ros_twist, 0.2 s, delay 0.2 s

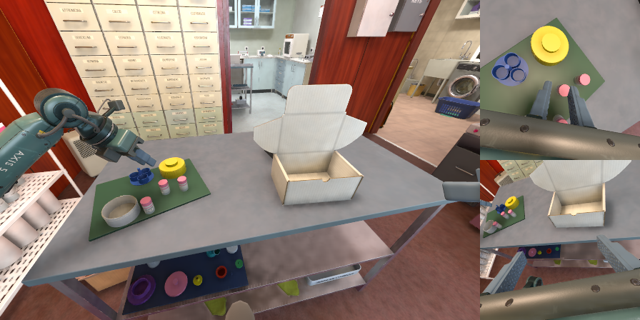R 282 -298 261, 68 41 -60, 41 -90 -15, 110. L 523 265 126, 42 -30 -86, -37 -92 14, 26. Base. Head 0 34. Camera 118 0 407, 83 0 -57, 0 -100 0

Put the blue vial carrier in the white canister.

right_twist: {linear: {x: 0.000, y: 0.000, z: 0.000}, angular: {x: 0.00, y: 0.00, z: 0.00}}
right_gripper: {position: 0.110}
left_twist: {linear: {x: 0.070, y: 0.102, z: 0.001}, angular: {x: 0.22, y: 0.24, z: 0.84}}
left_gripper: {position: 0.026}
cmd_vel: {linear: {x: 0.000, y: 0.000}, angular: {z: 0.00}}
head: {pan: 0.00, tilt: 0.00}
